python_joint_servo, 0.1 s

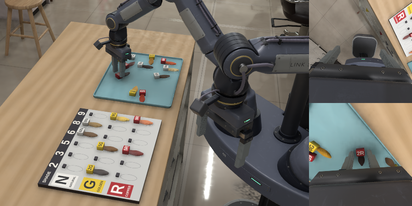R joints 51 25 -23 87 4 51 -77, 221 -645 873, 0 0 -100, 6 -100 0, 36. L joints -32 19 -5 78 -16 92 28, 432 108 1153, 0 0 -100, 0 -100 0, 110. Torso joints 493. Camera 952 540 1748, -49 -63 -59, -80 59 3
right.servo_j([0.897, 0.436, -0.406, 1.513, 0.074, 0.889, -1.342])
right.gripper.move(0.036)
left.servo_j([-0.565, 0.338, -0.096, 1.355, -0.279, 1.612, 0.483])
left.gripper.move(0.110)
torso.move(0.493)

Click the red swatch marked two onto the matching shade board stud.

right.servo_j([0.905, 0.454, -0.401, 1.518, 0.081, 0.865, -1.348])
